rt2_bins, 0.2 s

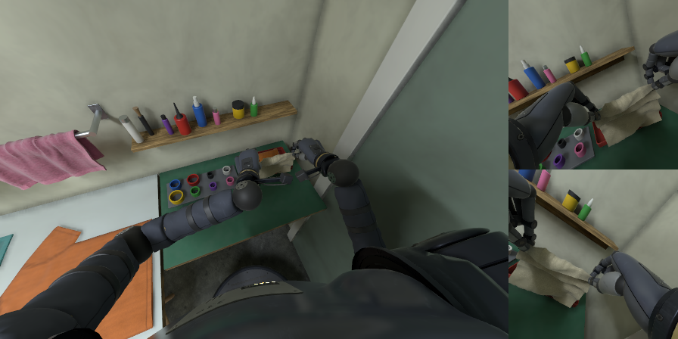R 495 -264 168, 45 8 -89, 89 3 46, 0, tips 16 53 122, 16 67 125, 6 45 64, -10 43 56, -22 42 51. L 492 -116 171, 45 -30 -84, -89 -2 -46, 0, tips 15 -42 126, 16 -54 126, 6 -45 63, -10 -43 56, -22 -42 51. Base. Camera 122 -17 652, 58 -14 -81, -23 -97 0

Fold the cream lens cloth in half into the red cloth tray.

0 131 126 132 128 121 128 254 128 128 128 128 128 128 128 128 128 128 128 128 128 128 128 131 126 133 129 123 128 255 128 128 128 128 128 128 128 128 128 128 128 128 128 128 128 128 128 128
